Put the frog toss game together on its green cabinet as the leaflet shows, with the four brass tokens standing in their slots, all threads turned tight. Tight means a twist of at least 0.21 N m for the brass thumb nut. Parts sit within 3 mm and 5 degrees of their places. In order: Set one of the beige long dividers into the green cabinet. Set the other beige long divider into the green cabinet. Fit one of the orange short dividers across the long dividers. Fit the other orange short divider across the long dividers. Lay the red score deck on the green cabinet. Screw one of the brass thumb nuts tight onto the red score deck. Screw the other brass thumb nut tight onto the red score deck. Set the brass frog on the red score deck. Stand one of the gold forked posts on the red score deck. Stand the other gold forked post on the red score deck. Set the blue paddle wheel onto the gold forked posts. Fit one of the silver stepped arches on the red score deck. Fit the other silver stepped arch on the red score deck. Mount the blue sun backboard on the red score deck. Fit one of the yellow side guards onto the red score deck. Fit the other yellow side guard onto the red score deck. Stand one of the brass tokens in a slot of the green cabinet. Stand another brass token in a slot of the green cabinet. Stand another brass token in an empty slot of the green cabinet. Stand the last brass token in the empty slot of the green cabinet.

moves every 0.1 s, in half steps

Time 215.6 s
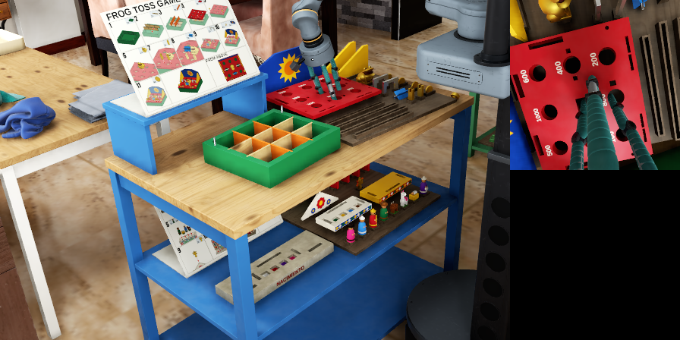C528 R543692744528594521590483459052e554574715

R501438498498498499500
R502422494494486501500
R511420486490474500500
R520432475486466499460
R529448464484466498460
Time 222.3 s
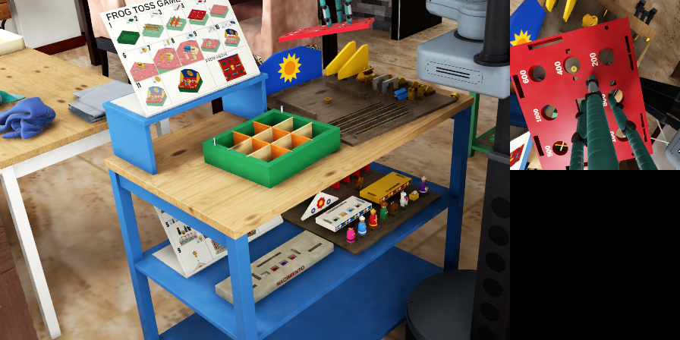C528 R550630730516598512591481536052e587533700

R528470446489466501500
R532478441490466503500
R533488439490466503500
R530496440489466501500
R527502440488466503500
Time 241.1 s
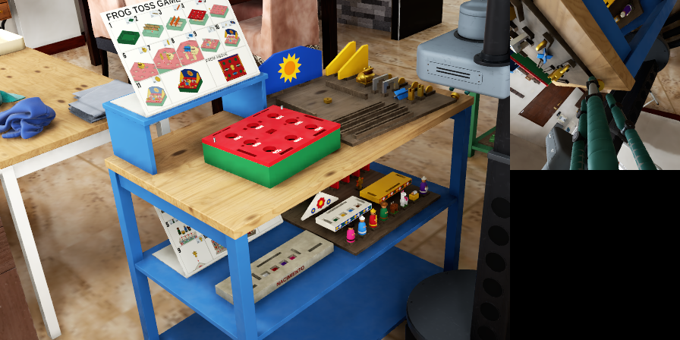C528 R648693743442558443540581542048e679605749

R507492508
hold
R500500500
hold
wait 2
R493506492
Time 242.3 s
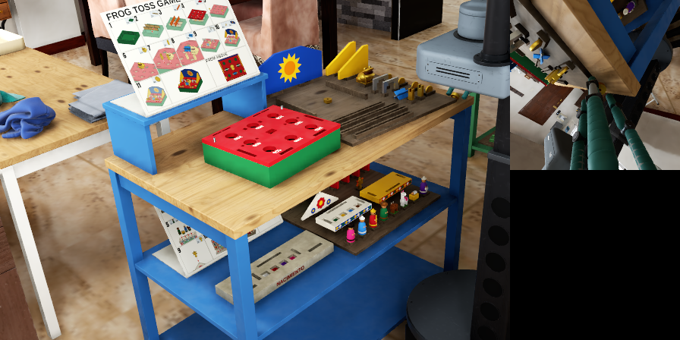C528 R644697739443557441539582542048e678606749

hold
hold
hold
R500500500500500500460
R500500500500500500460
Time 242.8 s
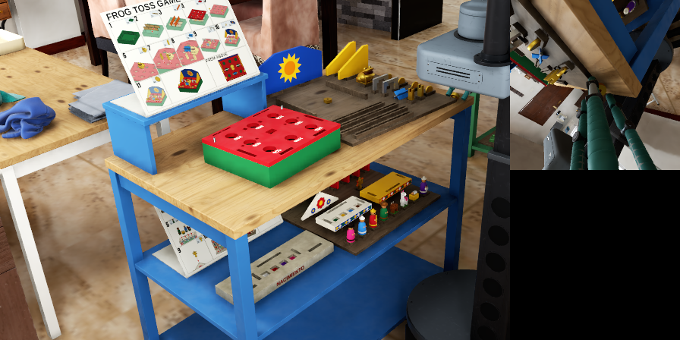C528 R644697739442557442539582542047e678607749

R500500500500500500460
R500500500500500500460
hold
hold
hold
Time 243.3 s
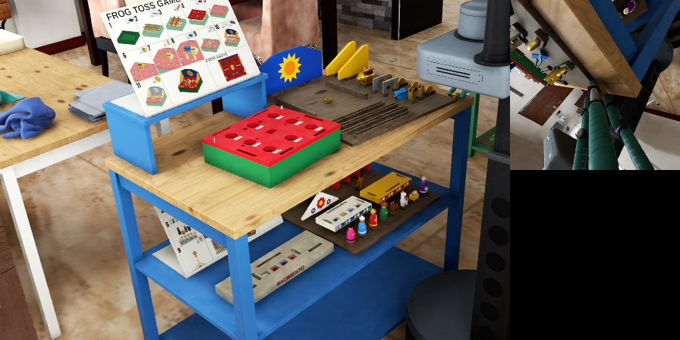C528 R644697739442557442539582542030e678607749

hold
hold
hold
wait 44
R500500500500500500518
hold
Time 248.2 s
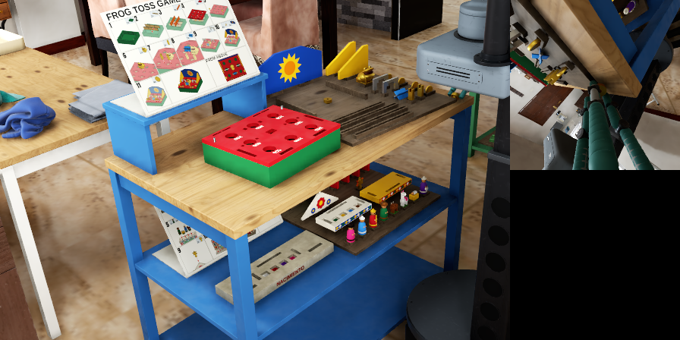C528 R644697739442557442539582542031e678607749

hold
hold
hold
hold
R503496502
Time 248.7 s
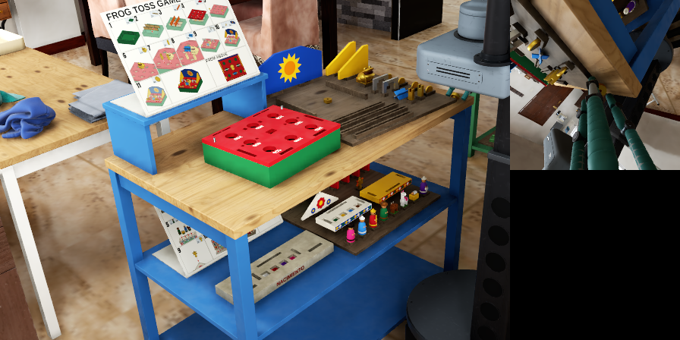C528 R644697739442557442539582542048e678607749

R510488510
R516482518
R519480521
R518484516
R508492509
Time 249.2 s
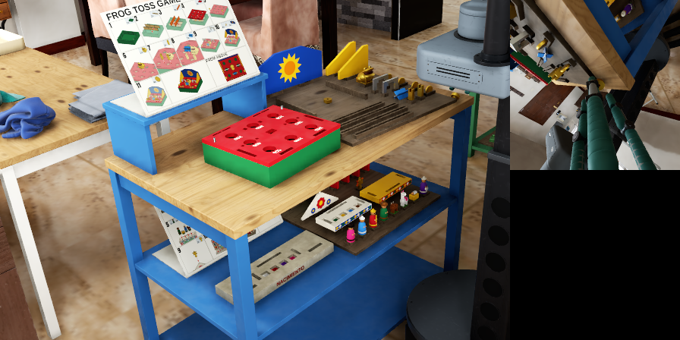C528 R648693743442557442539582542048e679606749

hold
R500500500
hold
hold
R495506493501498498500
R490512487502496497500
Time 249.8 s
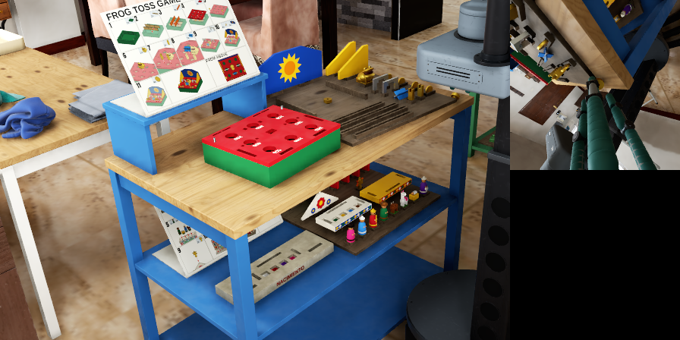C528 R648693743443558442539582543048e679606749

R484516482501496498500
R481518482
R486516486
R493508492
R497502498
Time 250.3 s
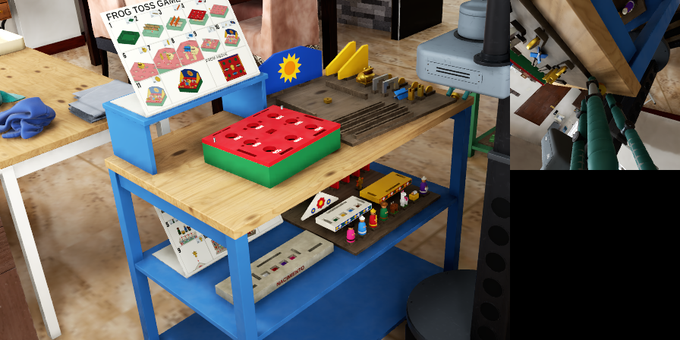C528 R644697739444558441539581544048e677606749

hold
R500500500
R500500500500500500460
R500500500500500500460
R500500500500500500460
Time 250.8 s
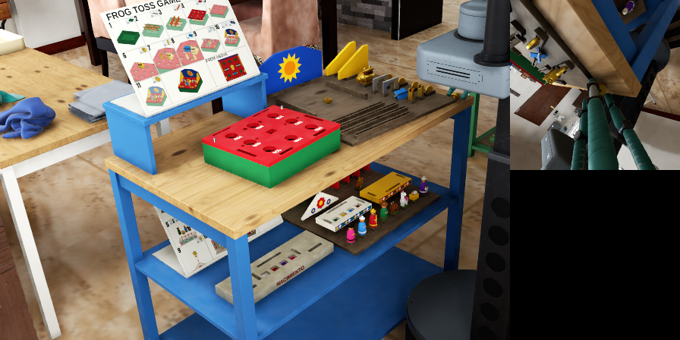C528 R644697738444558441539581544037e677605749

R500500500500500500460
R500500500500500500466
hold
hold
hold
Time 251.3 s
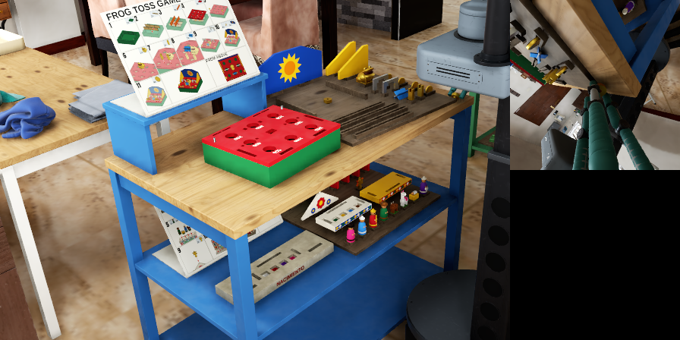C528 R644697738444558441539581544030e677605749

hold
hold
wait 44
R500500500500500500518
hold
hold
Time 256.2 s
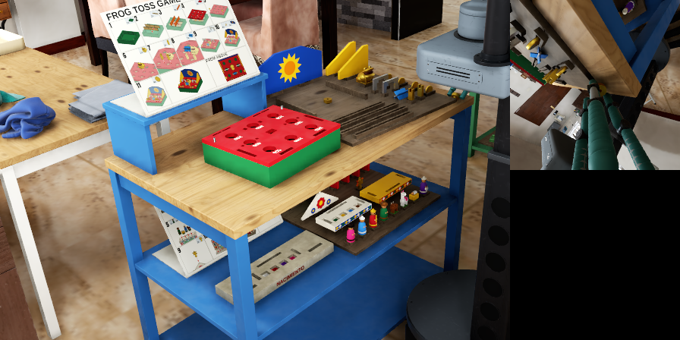C528 R644697738444558441539581544039e677605749

hold
hold
hold
R503496502
R511488512
R518482519
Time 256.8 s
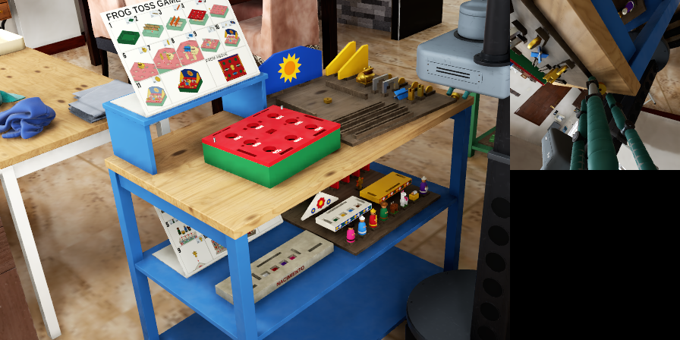C528 R645696739444559441539581544048e677605749

R519480521
R515484517
hold
R502498501
hold
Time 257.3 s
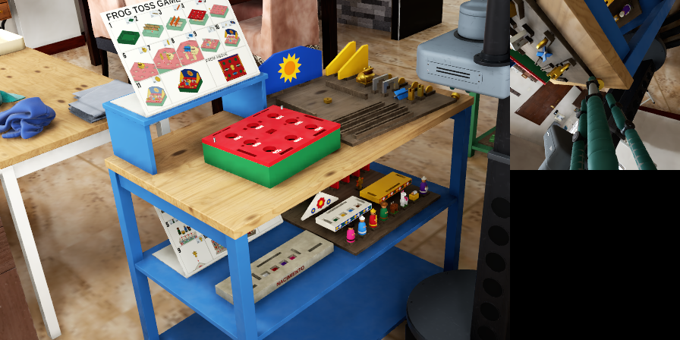C528 R648693743444559441539581544048e678605749

hold
hold
R495506493500498500500
R490512487
R484516482501498498500
R482518481
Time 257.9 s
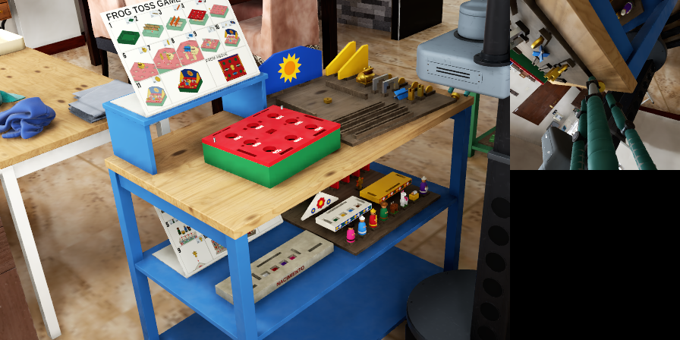C528 R646695740446559440539581545048e677605750

R486514486
R493508492
R498504496
hold
hold
